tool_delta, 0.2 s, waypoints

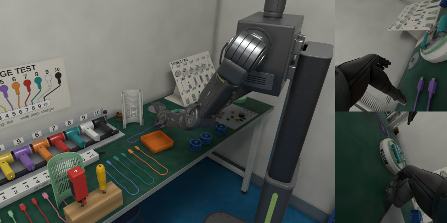R 227 769 1338, 1 94 35, -95 -10 29, 0, tips 14 29 90, 16 45 92, 6 36 59, -9 34 52, -18 33 47. L -44 696 1252, -42 71 56, 0 62 -79, 81, tips 13 10 103, 18 -89 104, 3 -90 105, -11 -90 102, -24 -88 86. Base. Camera 1582, 1 48 88, 100 -2 0

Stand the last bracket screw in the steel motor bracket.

R500501496491535499500t500501499i500498499m500500500r500500500l501500500 L500500500500500500500t500500500 B500500500
